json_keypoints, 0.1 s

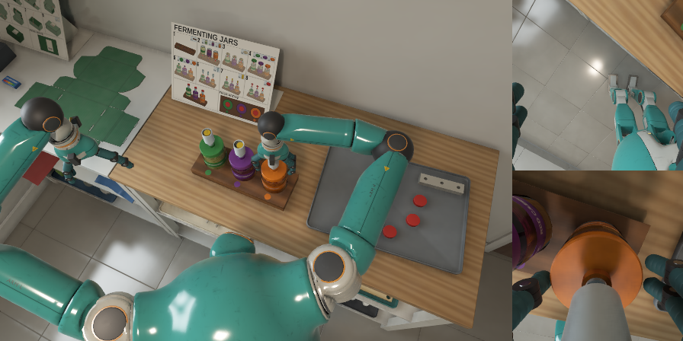R 408 -186 134, -1 -1 -100, -27 -96 1, 84, tips 0 -50 146, 12 51 147, -12 51 147. L 397 272 341, 0 0 -100, 0 -100 0, 126, tips 0 75 145, 12 -74 147, -12 -74 147. Base. Camera -80 -97 1088, 46 -3 -89, -19 -98 -7
{"right": {"points": [408.9, -184.4, 254.4, 422.5, -135.5, 133.8, 394.0, -235.6, 134.9], "thumb": [0.0, -50.5, 145.7], "index": [11.5, 50.9, 147.1], "middle": [-11.5, 50.5, 146.6]}, "left": {"points": [397.0, 272.1, 460.6, 397.2, 199.2, 340.5, 396.8, 345.3, 340.7], "thumb": [0.0, 75.1, 145.5], "index": [11.5, -74.0, 146.6], "middle": [-11.5, -74.0, 146.6]}, "base": [0.0, 0.0, 0.000]}

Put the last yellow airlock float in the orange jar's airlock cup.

{"right": {"points": [408.9, -184.4, 254.6, 420.3, -143.6, 134.2, 396.3, -227.7, 135.1], "thumb": [0.0, -45.2, 145.7], "index": [11.5, 42.8, 147.1], "middle": [-11.5, 42.1, 146.6]}, "left": {"points": [397.0, 272.1, 460.5, 397.2, 199.2, 340.4, 396.8, 345.3, 340.6]}, "base": [0.1, 0.1, 0.000]}
